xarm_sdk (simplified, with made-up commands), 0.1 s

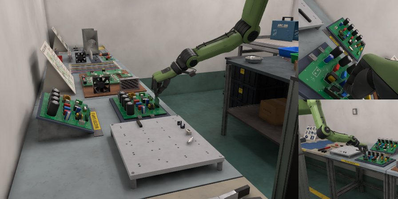R 436 -387 32, 19 -27 -94, 98 -2 20, 0, tips 10 47 121, 18 46 123, 7 44 64, -10 43 57. Base. Camera 795 728 414, -26 -91 -33, -96 28 -2
arm.set_servo_cartesian([435.7, -386.7, 31.5, 167.8, 15.0, 85.4])
arm.set_gripper_position(0)
arm.move_thumb(9.7, 47.1, 121.5)
arm.move_index(17.6, 46.4, 122.8)
arm.move_middle(6.6, 44.3, 64.3)
arm.move_ring(-9.9, 43.0, 57.2)
base.move(0.0, 0.0, 0.0)

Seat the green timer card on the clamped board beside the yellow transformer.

arm.set_servo_cartesian([435.6, -387.0, 31.0, 167.9, 15.1, 85.5])
arm.move_thumb(18.0, 68.6, 110.3)
arm.move_index(21.6, 26.1, 110.6)
arm.move_middle(6.6, 45.3, 63.4)
arm.move_ring(-9.9, 43.2, 56.3)
